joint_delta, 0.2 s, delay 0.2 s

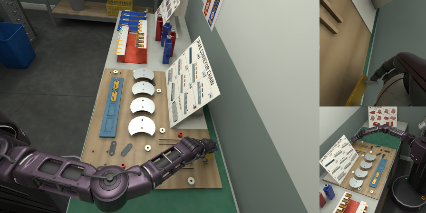R joints 101 70 -114 57 83 -33 -27, 557 -610 878, 12 -58 -81, 98 19 0, 33, tips 13 7 104, 13 67 105, 5 38 54, -9 35 49, -18 34 44. Torso joints 544. Base. Camera 177 -561 1527, 53 32 -78, 63 -77 11

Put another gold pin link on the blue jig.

R590534496610419415560485t500509499i501492499m500500500r500500500l500500500 B500500500
